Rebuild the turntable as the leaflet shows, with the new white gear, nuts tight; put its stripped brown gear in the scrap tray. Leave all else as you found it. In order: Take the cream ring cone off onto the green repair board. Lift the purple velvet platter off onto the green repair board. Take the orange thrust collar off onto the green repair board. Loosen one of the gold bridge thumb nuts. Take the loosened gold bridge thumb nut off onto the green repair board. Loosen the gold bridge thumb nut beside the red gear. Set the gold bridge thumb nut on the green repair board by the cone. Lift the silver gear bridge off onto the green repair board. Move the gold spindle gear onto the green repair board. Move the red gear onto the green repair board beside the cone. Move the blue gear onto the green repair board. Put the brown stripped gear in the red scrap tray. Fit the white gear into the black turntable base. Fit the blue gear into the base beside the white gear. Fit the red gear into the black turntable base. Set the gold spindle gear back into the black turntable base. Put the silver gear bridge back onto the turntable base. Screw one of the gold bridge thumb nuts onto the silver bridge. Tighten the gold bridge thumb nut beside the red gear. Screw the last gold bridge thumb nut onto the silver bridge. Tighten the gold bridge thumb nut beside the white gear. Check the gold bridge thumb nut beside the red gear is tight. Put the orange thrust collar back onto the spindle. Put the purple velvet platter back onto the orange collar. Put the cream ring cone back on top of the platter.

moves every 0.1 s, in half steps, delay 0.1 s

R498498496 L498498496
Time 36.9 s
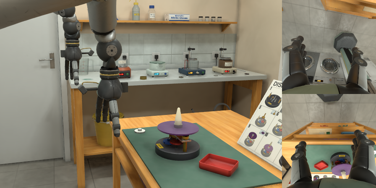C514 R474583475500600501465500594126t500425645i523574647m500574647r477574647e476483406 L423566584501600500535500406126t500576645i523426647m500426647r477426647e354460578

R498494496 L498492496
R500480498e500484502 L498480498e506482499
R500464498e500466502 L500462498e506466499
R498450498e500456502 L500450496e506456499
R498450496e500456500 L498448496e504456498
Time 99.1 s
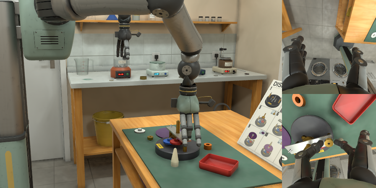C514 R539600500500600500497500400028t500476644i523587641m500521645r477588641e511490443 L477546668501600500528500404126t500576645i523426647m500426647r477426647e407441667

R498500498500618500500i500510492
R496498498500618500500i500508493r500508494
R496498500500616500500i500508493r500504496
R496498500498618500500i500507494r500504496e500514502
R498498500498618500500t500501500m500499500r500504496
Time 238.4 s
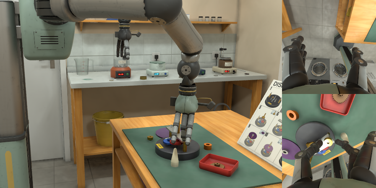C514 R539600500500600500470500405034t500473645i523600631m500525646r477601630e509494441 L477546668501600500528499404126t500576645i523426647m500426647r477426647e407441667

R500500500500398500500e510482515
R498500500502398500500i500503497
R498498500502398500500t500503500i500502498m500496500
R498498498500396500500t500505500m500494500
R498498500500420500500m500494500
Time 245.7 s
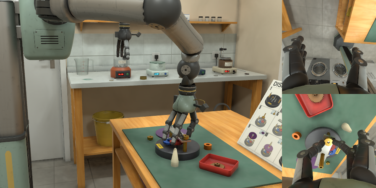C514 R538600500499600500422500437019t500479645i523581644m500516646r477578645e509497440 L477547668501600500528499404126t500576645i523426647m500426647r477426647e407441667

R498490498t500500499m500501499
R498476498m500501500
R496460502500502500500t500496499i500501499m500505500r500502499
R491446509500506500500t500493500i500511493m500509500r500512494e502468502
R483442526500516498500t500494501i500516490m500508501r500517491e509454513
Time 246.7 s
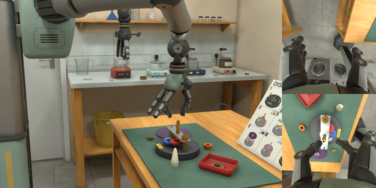C514 R530583514500600501407501462037t500472645i523597634m500526647r477599632e512485447 L477546668501600500528500404126t500576645i523426647m500426647r477426647e408441667

R445516584500554500500i500504496e527514584
R446534578500552502500r500503497e523532582
R449548572500548500500
R455558565502542500500
R463566550502534500500i500502498
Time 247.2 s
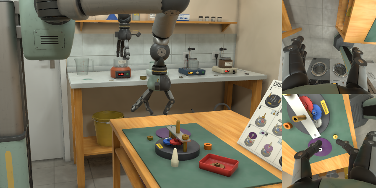C514 R515590536500600500401500511037t500472645i523599632m500527647r477600632e519489470 L477546668501600500528500404126t500576645i523426647m500426647r477426647e408441667

R472570535502524500500
R482564520502514500500
R491556509500508500500i500503498
R496542502
R498528498i500504496
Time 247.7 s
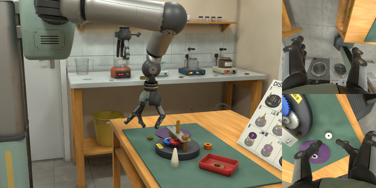C514 R509608546500600500405500531037t500472645i523598633m500527647r477600632e519503481 L477547668501600500528499404126t500576645i523426647m500426647r477426647e407441667

R498514496i500503497
hold
hold
hold
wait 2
R500514498
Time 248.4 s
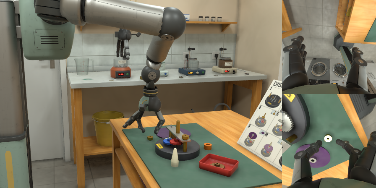C514 R508612546500600500405500531037t500472645i523602629m500527647r477600631e519506482 L476547668501600500528499404126t500576645i523426647m500426647r477426647e407441667

R502528498t500502500m500498500r500503498
R500530498t500505500m500494500
R500522498t500509500m500491500e499508506
R500512498t500505500m500494500
Rt500505500m500494500
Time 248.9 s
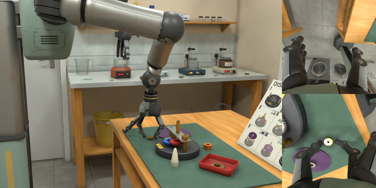C514 R509618546499600500405500531029t500476645i523602629m500522647r477602630e518509483 L477547668501600500528499404126t500576645i523426647m500426647r477426647e407441667

Rt500501500m500498500
Rt500506498i500498501m500490496r500498502
R498498496t500514495i500495504m500479491r500494505
Rt500520491i500494505m500471485
Rt500521491i500494505m500471485r500494505
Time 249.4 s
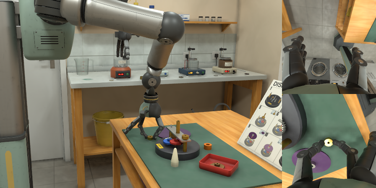C514 R509619546500600500405500531019t500480645i523600631m500516646r477601631e518509483 L477547668501600500528499404126t500576645i523426647m500426647r477426647e407441667

R498490498t500521491i500494505m500470484r500494505
R500476498t500522490i500493505m500469483r500493505
R507460493502488500500i500493504m500468483r500493505
R515446488502470500500i500493504r500494504
R524436481500450500500t500521491i500493504r500494504
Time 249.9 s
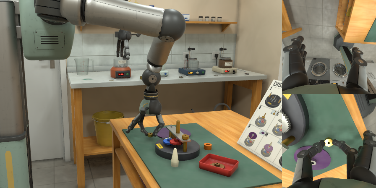C514 R510614545500600500404500528017t500481644i523590638m500516646r477591639e519506481 L477547668501600500528499404126t500576645i523426647m500426647r477426647e407441667

R532436476500434500500i500493504
R539440474500424500500e504436481
R539448474500422500500i500494503r500499500
R539452474500422500500
R537458474500420500500
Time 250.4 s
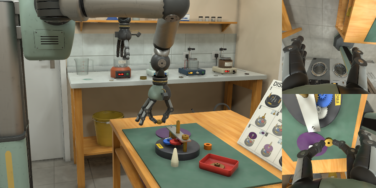C514 R519598540500600501405500468017t500481644i523581643m500516646r477585642e520490475 L477547668501600500528499404126t500576645i523426647m500426647r477426647e407441667

R537468474500424500500i500498501r500497501
R536478476500428500500r500496502
R528496481500444500500r500495502e498480500
R519512486500462500500r500495502e500494504
R507518491500480500500
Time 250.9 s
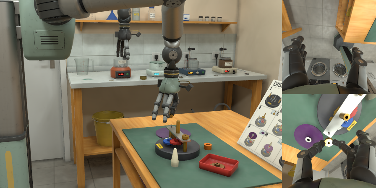C514 R529591534500600501446500416017t500481644i523578645m500516646r477581644e519481471 L477546668501600500528499404126t500576645i523426647m500426647r477426647e407441667

R502518496
hold
hold
hold
hold
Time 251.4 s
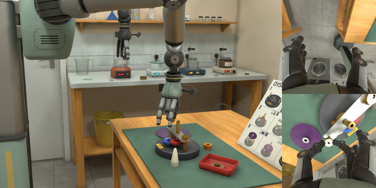C514 R530595533500600500453500412017t500481644i523578645m500516646r477578645e519483471 L477547668501600500528499404126t500576645i523426647m500426647r477426647e407441667

hold
R496502498
R496506496
R496506496
R498506498
R498508498
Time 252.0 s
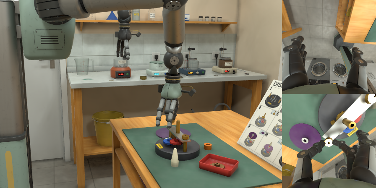C514 R529596533500600500453500412017t500481644i523578645m500516646r477578645e519483471 L477547668501600500528499404126t500576645i523426647m500426647r477426647e407441667

R498510498
R498510498
R498510498
R498510498
R500508498
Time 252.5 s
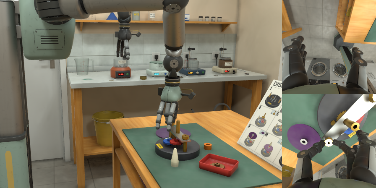C514 R529599533500600500453500412017t500481644i523578645m500516646r477578645e519485472 L477547668501600500528499404126t500576645i523426647m500426647r477426647e407441667

R498504498
R498502498
hold
hold
R498502498500546500500t500520491m500470484
R498502498500590500500
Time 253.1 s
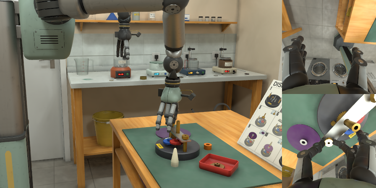C514 R529600533500600500453500412017t500481644i523578645m500516646r477578645e519486472 L476547668501600500528499404126t500576645i523426647m500426647r477426647e408441667

R498502498500608500500t500519492m500471486
R498502498500608500500e499524492
R496502498500610500500
R496502498500610500500
R496502498500610500500
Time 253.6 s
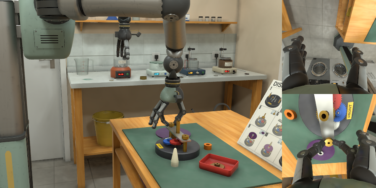C514 R529600533500600500401500485017t500481644i523578645m500516646r477578645e519492469 L477546668501600500528499404126t500576645i523426647m500426647r477426647e408441667

R496502498498610500500e498524496
R496502498498610500500
R496502500500608500500t500519492m500472486
R496502500500608500500e498522496
R496502500500608500500e500510504
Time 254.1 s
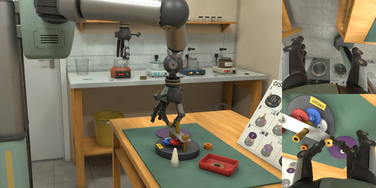C514 R529600533500600500435500576017t500481644i523578645m500516646r477578645e518499467 L477547668501600500528499404126t500576645i523426647m500426647r477426647e408441667

R496502500500608500500e500502504
R496502500500608500500
R498502500500610500500e500504504
R498500500500608500500e503494510
R496500500498608500500
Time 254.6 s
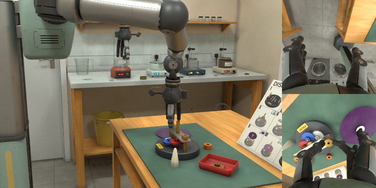C514 R530600533500600501531499595017t500481644i523578645m500516646r477578645e518500466 L477547668501600500528499404126t500576645i523426647m500426647r477426647e408441667

R498502500500610500500t500515494m500479491
R498502500500610500500t500505499m500492498
R498500500500600500500t500499500m500500501e498516500
R498500500500562500500m500501500
hold
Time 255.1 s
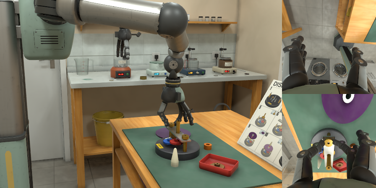C514 R530600533500600500597500526020t500479645i523578645m500517646r477578645e517504466 L477546668501600500528500404126t500576645i523426647m500426647r477426647e407441667

Rt500500499m500500499
R498500498500492500500t500498500m500502500
R498498498500454500500t500496500m500504500
R498498498502414500500t500495500m500504500
R498498498502396500500t500497500i500507497m500504500r500507497e505478510
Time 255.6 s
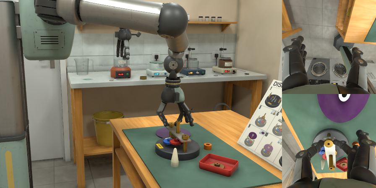C514 R530600533500600500597500524024t500478644i523578645m500519646r477578645e517504466 L477546668501600500528499404126t500576645i523426647m500426647r477426647e407441667

R498498496500394500500t500499500i500514492m500503500r500516491
R498498498500394500500i500514492r500516491
R496498498500394500500i500513491r500515490
R498498498500394500500i500511492m500501500r500511492e503480512
R498500496500394502500i500509493r500508494
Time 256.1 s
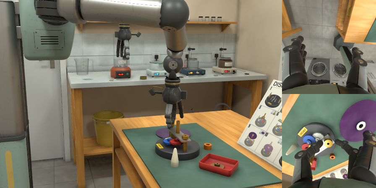C514 R529600534500600500525500597032t500474644i523592637m500524646r477594636e518498468 L477547668501600500528499404126t500576645i523426647m500426647r477426647e407441667

R498500496502394502500i500506495e503476510
R498498496502392500500i500504497
R498498496500392500500r500501499
R498498496500394500500e503474514
R500498498502394500500
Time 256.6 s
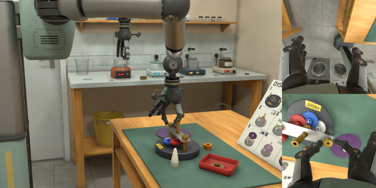C514 R529600533500600500431500572032t500474644i523603629m500524646r477601630e519492470 L477546668501600500528499404126t500576645i523426647m500426647r477426647e407441667

R498498496500394500500
R498500496500394500500
R500498496500392502500e500472520
R498498496500394502500
R500498496502394500500m500499500e500494502
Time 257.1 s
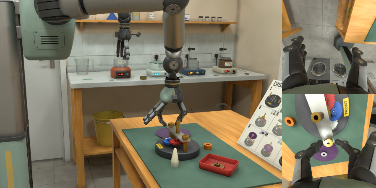C514 R529600533500600500402500480032t500474644i523603629m500524646r477601630e519485474 L477547668501600500528499404126t500576645i523426647m500426647r477426647e407441667

R500498498502394500500t500504500m500496500
R500500496500402500500e502506498
R500500498500440500500m500496500
R500500498500478500500t500504500m500496500
Rm500496500
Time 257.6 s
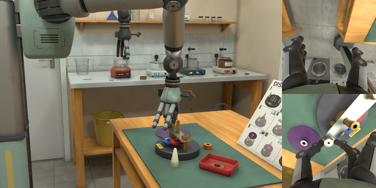C514 R529600533500600500452500412025t500478644i523603629m500521646r477601630e519484474 L477546668501600500528499404126t500576645i523426647m500426647r477426647e408440667

Rt500504500m500496500
R498498496500508500500t500502500m500495499r500501499
R498498496500546500500t500511496i500497502m500483493r500499501
R496498498500586500500t500519492i500494505m500471486r500496504
R498498498500604498500t500521490i500494505m500470484r500493506
